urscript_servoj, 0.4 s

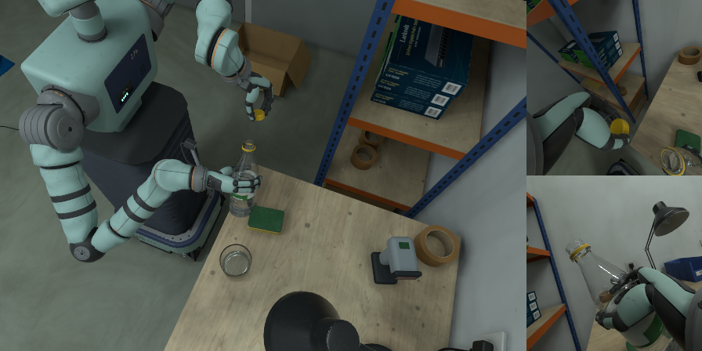R joints 24 40 -22 134 13 -62 126, 505 -133 187, 61 73 -31, 79 -52 33, 32, tips 16 14 103, 16 62 104, -1 55 107. L joints 147 28 -112 82 150 -96 169, 480 -37 303, 16 -33 -93, -41 -88 24, 25, tips 13 -19 105, 18 -56 105, 4 -57 105. Torso joints 263. Camera 656 -521 954, -15 45 -88, 93 36 3
servoj([0.4167, 0.6981, -0.3849, 2.3400, 0.2306, -1.0850, 2.1972]) # right
rq_move(155) # right
set_thumb([0.016, 0.014, 0.103]) # right
set_index([0.016, 0.062, 0.104]) # right
set_middle([-0.001, 0.055, 0.107]) # right
servoj([2.5691, 0.4847, -1.9573, 1.4345, 2.6255, -1.6758, 2.9566]) # left
rq_move(177) # left
set_thumb([0.013, -0.019, 0.105]) # left
set_index([0.018, -0.056, 0.105]) # left
set_middle([0.004, -0.057, 0.105]) # left
set_torso([0.263])

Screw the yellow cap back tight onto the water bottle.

servoj([0.4716, 0.5594, -0.5125, 2.2083, 0.1064, -0.9444, 2.1966]) # right
rq_move(201) # right
set_thumb([0.017, 0.052, 0.091]) # right
set_index([0.017, 0.044, 0.100]) # right
set_middle([0.004, 0.034, 0.098]) # right
servoj([2.5421, 0.4612, -1.9538, 1.3776, 2.6569, -1.7095, 2.9227]) # left
rq_move(224) # left
set_thumb([0.014, -0.033, 0.102]) # left
set_index([0.017, -0.046, 0.102]) # left
set_middle([0.003, -0.054, 0.104]) # left
